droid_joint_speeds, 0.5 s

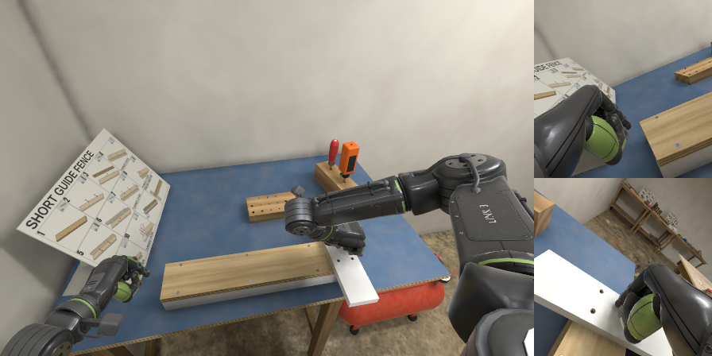R joints 79 57 -109 109 60 -113 164, 360 -407 889, -5 -21 -98, -29 -93 21, 0, tips 21 44 81, 17 48 125, 6 43 75, -10 40 66, -22 39 60. L joints 15 29 -30 109 31 -38 23, 506 73 908, 30 -47 -83, -85 26 -46, 0, tips 21 -44 80, 17 -48 124, 6 -44 75, -10 -40 66, -22 -38 59. Torso joints 468. Base. Camera 97 -38 1449, 69 -36 -63, -45 -89 0

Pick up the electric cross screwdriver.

[0.33, 0.06, -0.13, 0.15, 0.18, -0.09, -0.01, 1.00, 0.000, 0.000, 0.000, 0.000, 0.000, 0.000, 0.000, 0.000, 0.000, 0.000, 0.000, 0.000, 0.000, 0.000, 0.000, 0.00, 0.00, 0.00, 0.01, 0.00, 0.00, 0.00, 1.00, 0.000, 0.000, 0.000, 0.000, 0.000, 0.000, 0.000, 0.000, 0.000, 0.000, 0.000, 0.000, 0.000, 0.000, 0.000, -0.001, 0.000, 0.000, 0.000]
